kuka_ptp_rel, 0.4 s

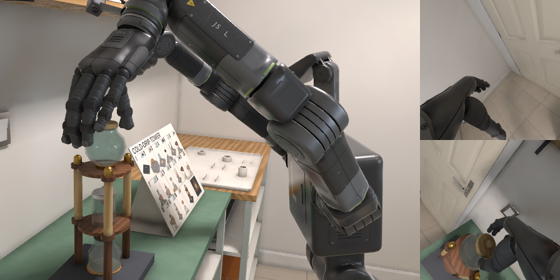R joints 133 -9 -86 39 86 -88 44, 594 87 395, 3 0 -100, 100 8 3, 62, tips 15 8 125, 24 85 126, 6 85 125, -10 40 62, -21 39 57. L joints 151 40 -110 50 74 -109 54, 520 483 467, 0 0 -100, -47 -88 0, 96, tips 15 12 123, 21 -106 124, 4 -106 125, -13 -107 122, -28 -104 102. Torso joints 198. Base. Camera 401 1072 597, -5 -97 -23, -100 4 6

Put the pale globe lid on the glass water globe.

R: PTP_REL {A1 0.16, A2 -0.22, A3 0.10, A4 -0.58, A5 0.04, A6 -0.13, A7 -0.36}
R: SET_ring({ring_x 0.1, ring_y -0.4, ring_z 1.8})
R: SET_little({little_x -0.6, little_y 0.1, little_z 1.8})
